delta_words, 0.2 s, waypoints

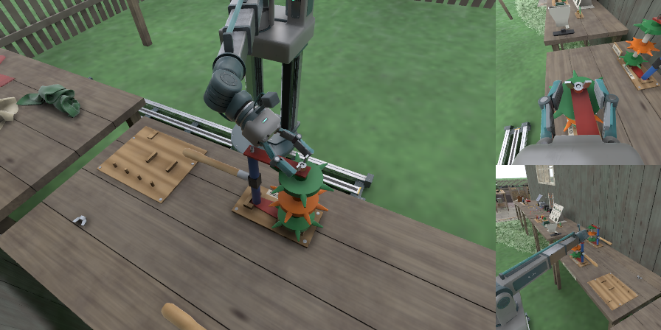R 76 447 382, 70 42 -58, -64 0 -77, 55. Base. Camera 1465, -6 76 64, 100 7 0

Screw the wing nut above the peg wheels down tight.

R up 4 near 2 tipaway 4 ccw 8 tipleft 6 B500500500
